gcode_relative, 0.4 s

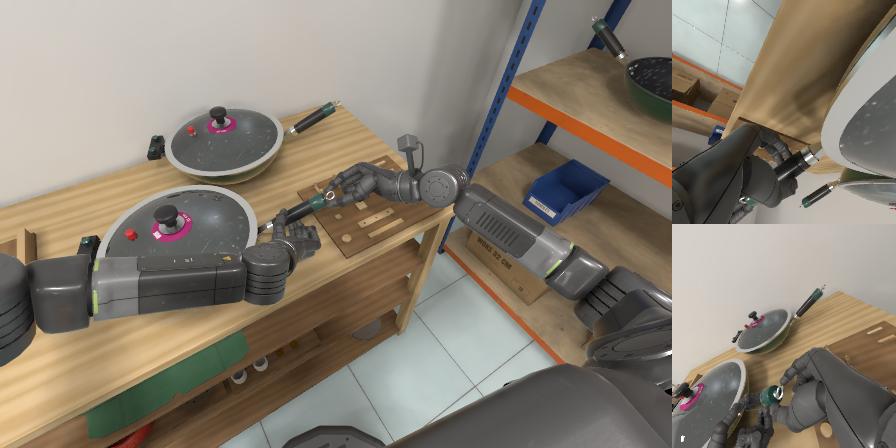R 510 -204 152, 14 88 -45, 97 -22 -13, 16, tips 15 25 124, 15 68 126, 7 43 74, -10 40 66, -21 39 60. L 520 -111 106, 97 -25 -2, 13 44 89, 24, tips 15 -27 124, 24 -66 125, 7 -66 125, -10 -43 55, -22 -42 51. Base. Head -22 50. Camera 63 -32 633, 60 -24 -77, -38 -93 0

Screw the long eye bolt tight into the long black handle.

T1 G91 G1 X0.8 Y-0.6 Z0.6 A-6.5 B-22.1 C12.8 S15.6
T2 G91 G1 X0.3 Y0.1 Z-0.2 A0.0 B0.0 C0.0 S9.1
